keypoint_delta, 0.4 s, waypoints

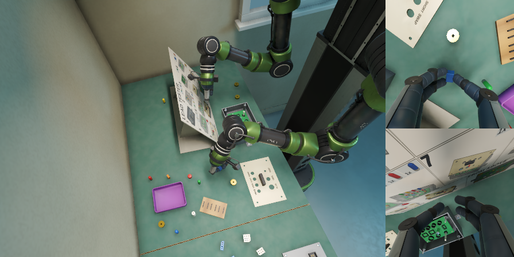R -1 804 667, 0 100 0, 14 0 99, 19, tips 0 -19 145, 12 18 147, -12 18 147. L 32 872 340, 0 100 0, -69 0 -72, 9, tips 0 14 145, 12 -13 147, -12 -13 147. Base. Camera 926, -8 85 52, 100 9 0

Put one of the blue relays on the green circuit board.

R500500500501500505500500496t500500500i500500500m500500500 L560450594512501512506500490t500495498i500505499m500504499 B500500500
